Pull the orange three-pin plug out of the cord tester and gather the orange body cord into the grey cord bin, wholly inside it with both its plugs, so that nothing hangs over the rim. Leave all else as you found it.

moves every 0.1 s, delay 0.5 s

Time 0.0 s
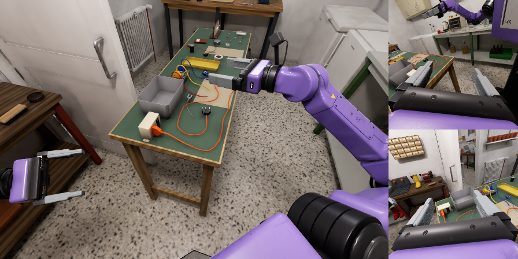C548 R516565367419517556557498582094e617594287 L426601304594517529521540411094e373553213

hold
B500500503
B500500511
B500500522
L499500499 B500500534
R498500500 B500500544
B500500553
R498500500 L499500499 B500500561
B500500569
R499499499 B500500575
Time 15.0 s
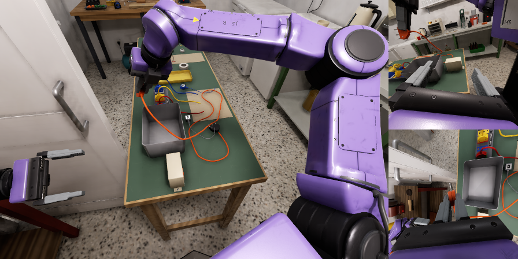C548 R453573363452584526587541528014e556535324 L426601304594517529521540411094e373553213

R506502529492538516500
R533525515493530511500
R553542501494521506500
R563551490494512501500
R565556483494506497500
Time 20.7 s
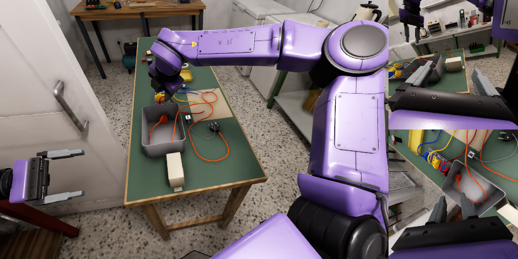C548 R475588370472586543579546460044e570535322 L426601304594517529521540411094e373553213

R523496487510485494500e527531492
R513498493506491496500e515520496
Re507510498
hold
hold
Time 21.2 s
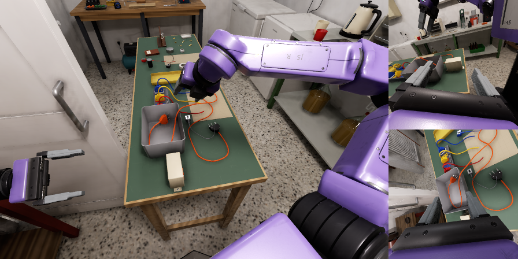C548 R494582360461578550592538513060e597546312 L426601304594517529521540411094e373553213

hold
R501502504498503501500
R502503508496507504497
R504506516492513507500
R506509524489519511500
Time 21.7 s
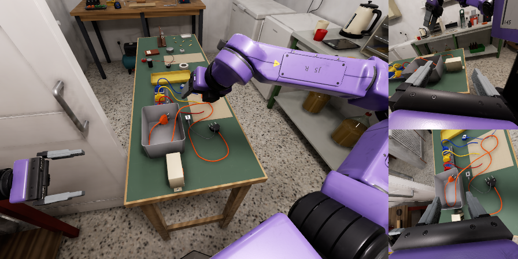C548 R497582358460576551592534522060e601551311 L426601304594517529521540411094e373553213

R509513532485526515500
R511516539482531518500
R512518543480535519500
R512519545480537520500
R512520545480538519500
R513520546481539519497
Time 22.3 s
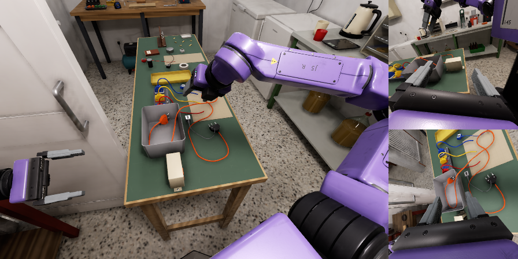C548 R499584365461578549590545500057e600552312 L426601304594517529521540411094e373553213

R513521546481539519500
R513522546481539519500
R513523546481540519500
R512524546481540518500
R512526546482541518500
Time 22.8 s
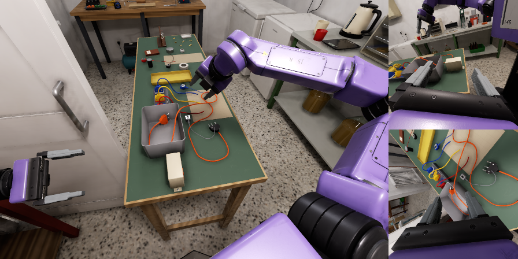C548 R503591381464581546565557450056e596553316 L426601304594517529521540411094e373553213

R512527545482541518500
R512529545483541517500
R512531545483541517497
R512535546483541516500
R512539545484540516500
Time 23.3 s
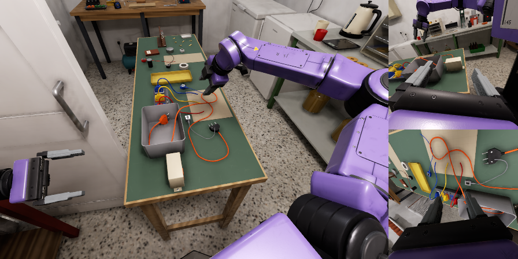C548 R508600399467584542511548413054e589554322 L426601304594517529521540411094e373553213

R511540541486537514500
R509539534488532512500
R507533525492524509500
R504525517495516506500
R502515510498509503500
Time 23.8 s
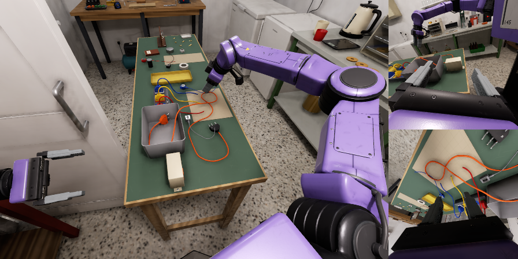C548 R513615420471588538446518418051e577558330 L426601304594517529521540411094e373553213

hold
hold
hold
hold
R498503502501499501492
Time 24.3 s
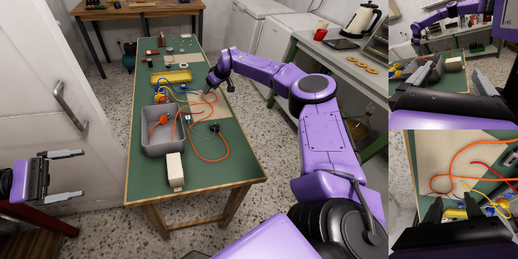C548 R516628430472589537421500439051e567566334 L426601303594517529521540411094e373553213

R496508506502499502485
R491517511504498503500
R488525516505498504494
R486534517506497505500
R487538517506498505500
R490536513505498504500
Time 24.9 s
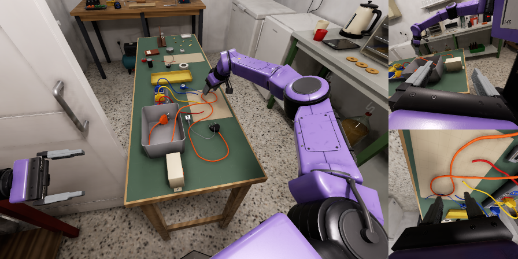C548 R516629431472588537420500440036e566567335 L426601304594517529521540411094e373553213

R494529508504499502500
R497520504
R499512502
hold
R500504501500500500470
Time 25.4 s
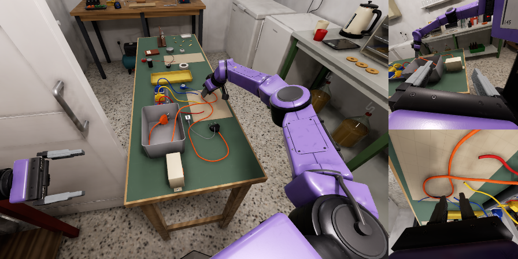C548 R511640437466584542422499437030e558578337 L426601303594517529521540411094e373553213

hold
hold
hold
hold
hold
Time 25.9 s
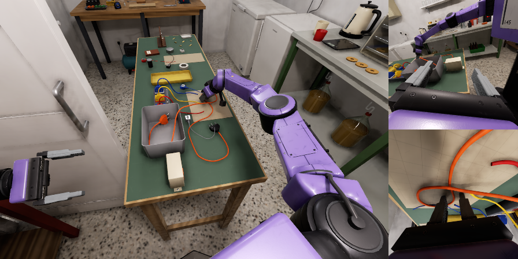C548 R510646439464582544423500437030e555581337 L426601304594517529521540411094e373553213

hold
hold
hold
hold
R499499500
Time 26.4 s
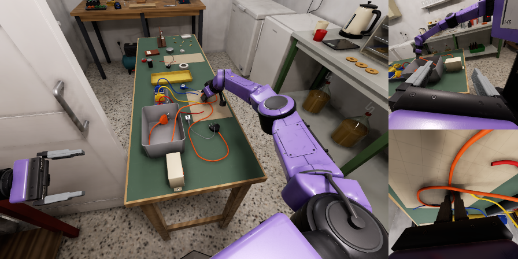C548 R510646439464582544423500437004e555581337 L426601304594517529521540411094e373553213

R499493500
R499480500
R502468498501499500500
R517467488503495498500
R533475476505490495500
R547483466507486493500
R552486461507483492500
R553486459508482492500
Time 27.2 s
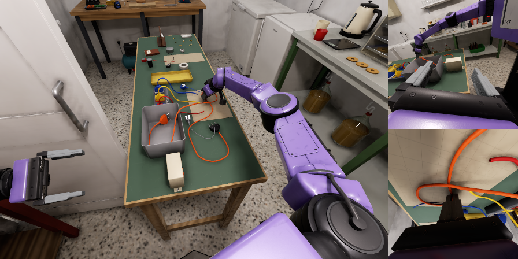C548 R510642438464583544423500437004e557578336 L426601303594517529521540410094e373553212

R551484458508482491500
R550482458508482491500
R550479458508483491500
R549476459508483491500
R547472460508483491500
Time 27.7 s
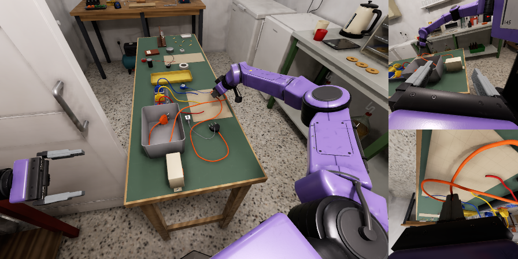C548 R529632425464581546438515423004e584569329 L426601303594517529521540411094e373553213

R542466462509483492500
R537460463509484492500
R530452467508485493500
R521445471507487493500
R510439475507488493500
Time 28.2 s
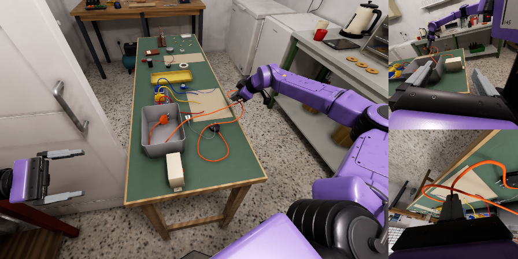C548 R549623409463580547460531414004e606572311 L426601304594517529521540411094e373553213

R500437478508488493500
R490437480509486492500
R483439481509484491500
R478446483509484490500
R477455486508485491500
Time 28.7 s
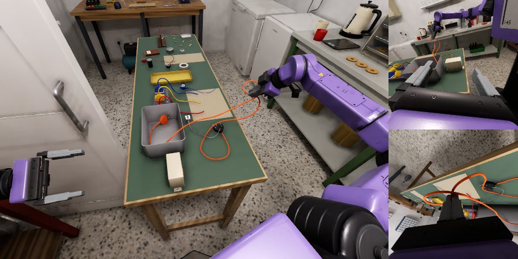C548 R558605397461578548478543413004e615580297 L426601304594517529521540411094e373553213

R480468489507488492500
R485478492505491495500
R492488496503494497500
hold
R499498500
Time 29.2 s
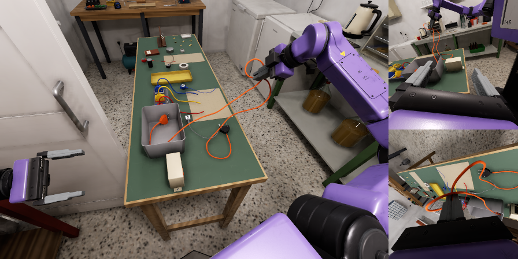C548 R551580389460577550504556417004e614577299 L426601304594517529521540411094e373553213

hold
hold
R499495501502498498500
R499488502504494496500
R496477505507488492500
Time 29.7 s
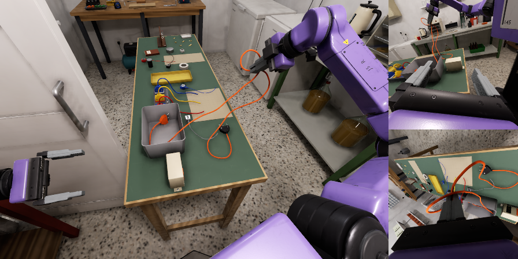C548 R548576388460577550512559420004e613575301 L426601304594517529521540411094e373553213

R492467507510482489500
R481457507514476484500
R470451505517471481500
R454451499518469479500
R441455492518469479500
R432464483517471480500e471467522
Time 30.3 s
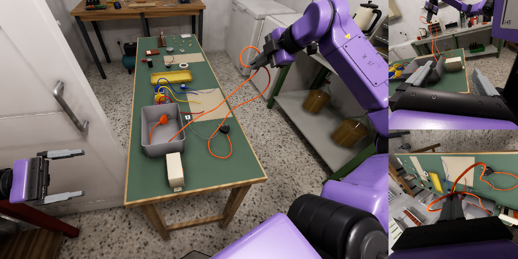C548 R547570389459576550524562426004e612572304 L426601304594517529521540411094e373553213

R428472475515474482500e471470519
R428483466512477485500e473476516
R429491460510481487500
R431499456509483489500
R432503454508484489500
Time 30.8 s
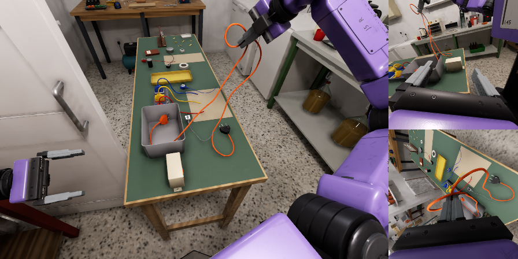C548 R526551388459575552570562464004e602558313 L426601304594517529521540411094e373553213

R433507453508483489500
R432510454508481487500
R431512456508479485500
R430514458508477483500
R430517461509474481500
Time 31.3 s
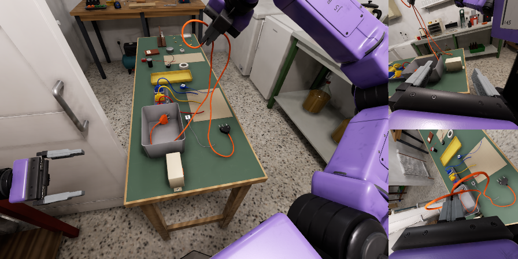C548 R501548373460575552585552490004e591548318 L426601304594517529521540411094e373553213

R430521464509471479500
R435530472508469476500
R441539481506467474500
R452549495503466472500
R463556506500465471500
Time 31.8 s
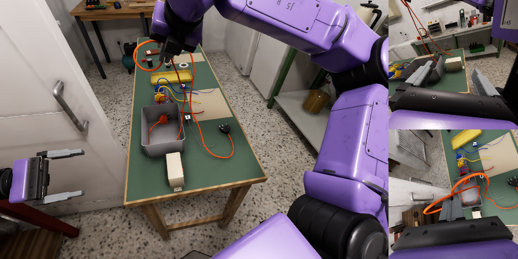C548 R470554354462579549592529525004e573537322 L426601304594517529521540411094e373553213

R474563518496466470500
R484568525494466471500
R491571531491466472500
R497571533490467474500
R502565532489470477500
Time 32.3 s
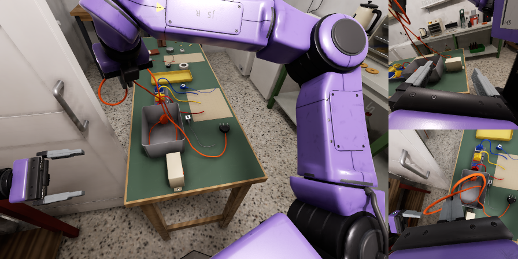C548 R449571349474589538574493566004e548534324 L426601304594517529521540411094e373553213

R506556528490474481500
R508542521492480486500
R507529514495486490500
R505516508497492495500
hold
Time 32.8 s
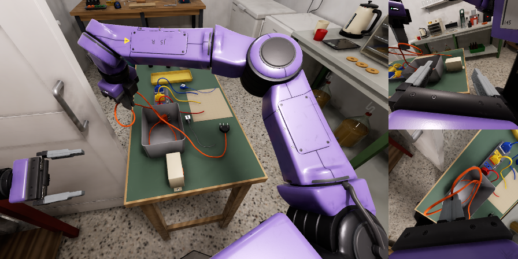C548 R445596359495598521536483592004e530543326 L426601304594517529521540411094e373553213

hold
hold
hold
hold
R502504502499499499500
